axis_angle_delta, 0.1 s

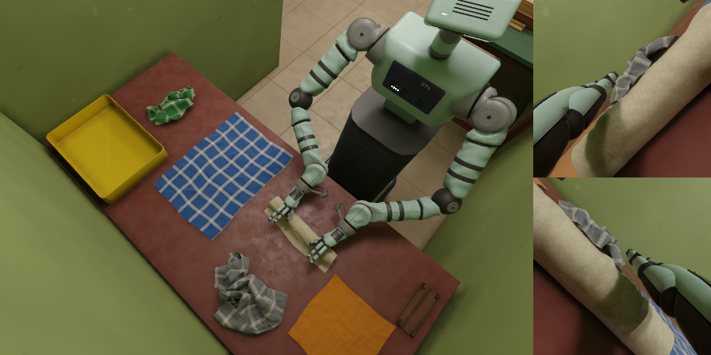R 604 -76 17, 46 -3 -88, 88 -6 47, 25, tips 47 87 63, 23 121 81, 3 129 86. L 618 114 17, 46 -3 -89, -88 6 -46, 25, tips 47 -87 63, 23 -121 82, 3 -129 85. Base. Camera 927 111 1178, -30 -27 -91, -68 73 1

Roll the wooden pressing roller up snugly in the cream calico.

right position: -1.0 0.0 -1.0; gripper: 2.4; thumb: 0.0 0.0 0.0; middle: 0.0 0.0 0.0
left position: -1.0 0.0 -1.1; rotation: 0.32 0.72 -0.62 0.1; gripper: 2.4; thumb: 0.0 0.0 0.0; index: 0.0 0.1 0.0
base: 0.0 0.0 0.0
